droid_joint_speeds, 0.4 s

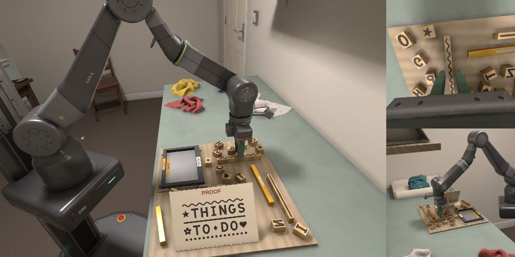R joints -36 53 74 0 53 8, 565 282 53, 0 0 -100, 46 -89 0, 22. Torso joints 432. Base. Camera 681 -294 519, -38 76 -53, 92 39 -9

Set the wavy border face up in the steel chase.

[0.00, 0.06, 0.01, 0.00, -0.07, 0.00, 0.80, 0.000, 0.000, 0.000, 0.000]
